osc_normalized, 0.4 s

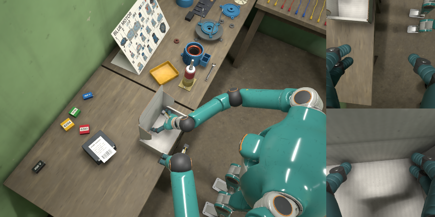R 590 -23 828, 65 -12 -75, -11 -99 7, 97, tips 0 -58 146, 12 57 146, -12 57 147. L 398 219 1053, 9 -21 -97, -100 0 -9, 93, tips 0 55 145, 12 -55 146, -12 -54 147. Base. Camera 356 508 2086, 18 -43 -89, -89 -46 5

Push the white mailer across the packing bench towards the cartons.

[0.341, -0.063, -0.002, 0.000, -0.006, 0.007, -0.54, 0.000, 0.000, 0.000, 0.000, 0.000, 0.000, 0.000, 0.000, 0.000, 0.000, 0.000, 0.000, 0.000, 0.000, 0.000, -0.47, 0.000, 0.000, 0.000, 0.000, 0.000, 0.000, 0.000, 0.000, 0.000, 0.000, 0.000, 0.000]
